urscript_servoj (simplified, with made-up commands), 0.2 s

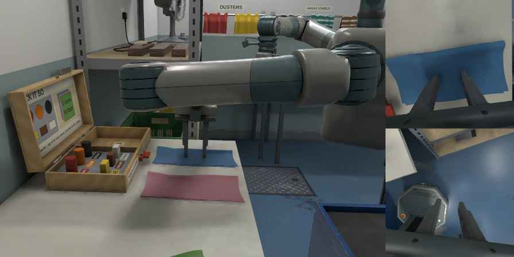R joints 109 57 -93 141 -74 90 -96, 389 -250 158, 0 0 -100, 0 -100 0, 40. L joints 86 34 -94 121 84 -87 21, 498 118 16, 0 0 -100, -91 -41 0, 48. Torso joints 609. Base. Camera 40 1006 426, 44 -84 -31, -88 -47 1
right: servoj([1.9016, 0.9943, -1.6221, 2.4601, -1.2844, 1.5710, -1.6835])
right: rq_move(175)
left: servoj([1.5077, 0.5924, -1.6330, 2.1049, 1.4709, -1.5154, 0.3738])
left: rq_move(159)
set_torso([0.609])
set_base([0.000, 0.000, 0.0000])

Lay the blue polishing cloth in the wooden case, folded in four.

left: servoj([1.5017, 0.5907, -1.6364, 2.1007, 1.4630, -1.5118, 0.3720])
